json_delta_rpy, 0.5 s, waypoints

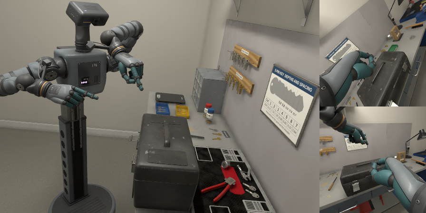R 392 -177 269, 23 78 -59, 91 4 41, 0, tips 33 78 94, 28 106 124, 5 40 64, -10 37 58, -22 37 55. L 522 -61 347, 32 2 -95, -94 -9 -32, 0, tips 33 -78 95, 28 -106 124, 5 -41 64, -10 -38 59, -22 -37 55. Camera 1161 -599 633, -62 68 -39, 70 70 10

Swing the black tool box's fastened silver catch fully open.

{"right": {"position": {"x": 34.6, "y": 37.3, "z": -101.8}, "rotation": {"roll": 18.3, "pitch": -2.0, "yaw": -0.7}, "thumb": {"thumb_x": -0.1, "thumb_y": -0.1, "thumb_z": 0.3}, "index": {"index_x": 0.9, "index_y": 4.0, "index_z": -2.7}, "middle": {"middle_x": 0.0, "middle_y": 0.0, "middle_z": -0.1}, "ring": {"ring_x": -0.1, "ring_y": 0.0, "ring_z": -0.1}, "little": {"little_x": 0.4, "little_y": -0.7, "little_z": 0.3}}, "left": {"position": {"x": 31.2, "y": -53.2, "z": -78.7}, "rotation": {"roll": 0.1, "pitch": -2.3, "yaw": 1.4}, "thumb": {"thumb_x": 0.0, "thumb_y": -0.6, "thumb_z": 0.1}, "index": {"index_x": 0.5, "index_y": -4.1, "index_z": -2.0}, "middle": {"middle_x": 0.0, "middle_y": 0.0, "middle_z": -0.1}, "ring": {"ring_x": 0.1, "ring_y": 0.6, "ring_z": 0.6}, "little": {"little_x": 0.4, "little_y": 0.7, "little_z": 0.3}}}
